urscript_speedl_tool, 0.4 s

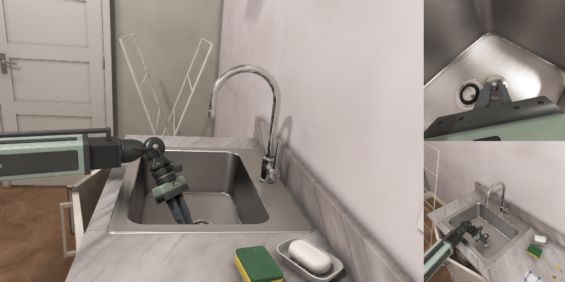R -40 585 908, 47 82 -34, -54 -5 -84, 19. Camera 1375, 2 32 95, 100 -7 0

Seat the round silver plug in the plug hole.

speedl(in_tool([0.014, -0.121, -0.013, 0.37, 0.10, -0.51]), a=5)
rq_move(254)
